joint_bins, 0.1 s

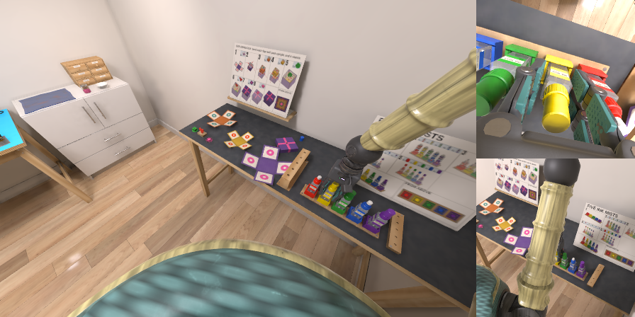R joints 151 11 -1 133 -29 -19 48, 535 -271 74, 1 0 -100, 45 89 0, 39. Torso joints 594. Camera 128 16 623, 67 14 -73, 21 -98 0

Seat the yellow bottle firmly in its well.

128 128 128 128 128 128 128 1 128
